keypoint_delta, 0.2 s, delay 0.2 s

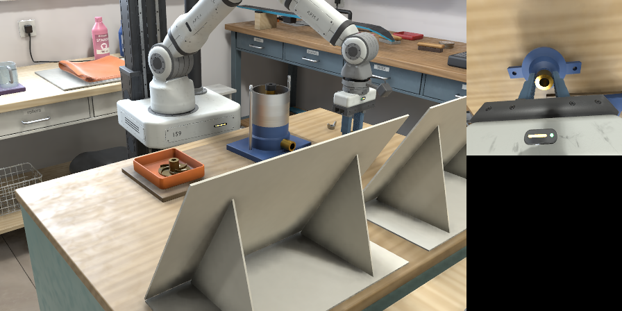R 298 469 1219, -1 100 0, -77 0 -64, 32. Camera 532, 0 39 92, 100 0 0

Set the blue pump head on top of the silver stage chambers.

R483412503491500492510500508
